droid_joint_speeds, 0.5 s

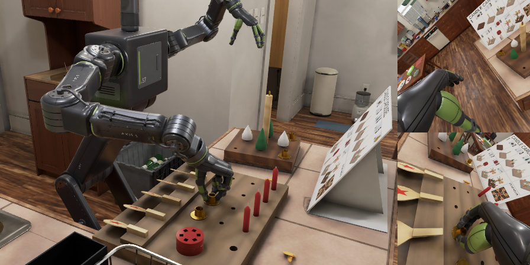R joints 67 69 -69 81 111 -63 -54, 502 -378 49, 1 0 -100, 54 84 0, 11, tips 15 33 124, 24 58 125, 6 60 125, -10 40 61, -21 40 56. L joints 120 83 -71 125 96 -100 42, 340 339 321, 0 0 -100, -100 0 0, 96, tips 15 12 123, 21 -106 124, 4 -106 125, -13 -107 122, -28 -104 102. Torso joints 460. Base. Camera 813 -1186 563, -37 85 -37, 91 41 3

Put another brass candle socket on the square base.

[0.16, 0.02, -0.04, 0.08, -0.01, -0.08, 0.13, 1.00, -0.001, 0.005, -0.001, 0.000, 0.000, 0.000, 0.001, -0.004, -0.003, 0.000, 0.002, -0.006, -0.002, 0.001, -0.005, 0.00, 0.01, 0.00, 0.01, 0.00, 0.00, 0.00, 0.00, 0.000, 0.000, 0.000, 0.000, 0.000, 0.000, 0.000, 0.000, 0.000, 0.000, 0.000, 0.000, 0.000, 0.000, 0.000, 0.002, 0.000, 0.000, 0.000]
